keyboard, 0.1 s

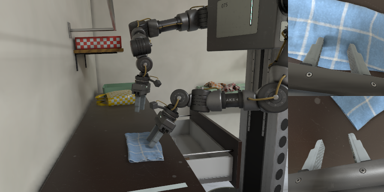R -30 251 925, -14 99 -2, -38 -7 -92, 48. L 14 345 759, -59 81 -7, -13 0 99, 48. Base. Camera 1162, -1 20 98, 100 4 0

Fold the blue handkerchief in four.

L> d8 w1
